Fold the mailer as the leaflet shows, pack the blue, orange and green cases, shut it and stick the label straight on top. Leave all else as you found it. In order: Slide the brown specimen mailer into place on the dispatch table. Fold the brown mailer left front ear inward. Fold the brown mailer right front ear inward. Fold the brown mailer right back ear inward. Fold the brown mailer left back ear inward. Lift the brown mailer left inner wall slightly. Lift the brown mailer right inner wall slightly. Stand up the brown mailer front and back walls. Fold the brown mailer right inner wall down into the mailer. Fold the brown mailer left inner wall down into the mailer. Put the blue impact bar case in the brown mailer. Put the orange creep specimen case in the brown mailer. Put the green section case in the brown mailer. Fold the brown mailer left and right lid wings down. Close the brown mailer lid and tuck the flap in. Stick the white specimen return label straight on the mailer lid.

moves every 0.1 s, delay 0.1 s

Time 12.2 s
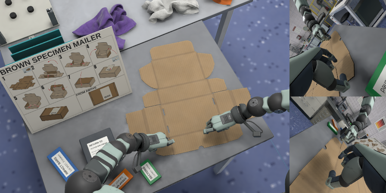C567 R558818350470595493408469477023t513515591i513564591m505537562r492534556e644731350 L511820336516598506406517469023t513485590i514436591m505463562r492466555e458725284

R492513495 L493515506500505500500
R497510499500502500500 L501509503
R501506499 L506504500t500500501
L507503500
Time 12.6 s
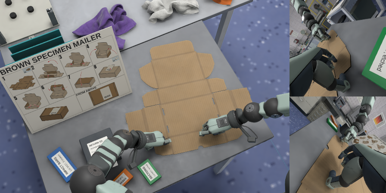C567 R555822348470595495407469482023t512515590i513564591m505537562r492534556e641735351 L509825338516599505405517475022t513485590i514436591m505463562r492466555e461728288

L506503500
Rt502500500 L507503500
L506502500
L506500500
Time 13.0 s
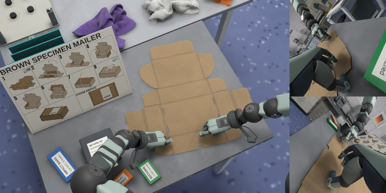C567 R555822348470595495406470482023t513515590i513564591m505537562r492534556e641735351 L509825338516599505405516475024t513486590i514436591m505463562r492466555e461728289

L506497500t501498501
Rt502500501 L506492500
L508485500500500497500
L510479500501500495500t500495499
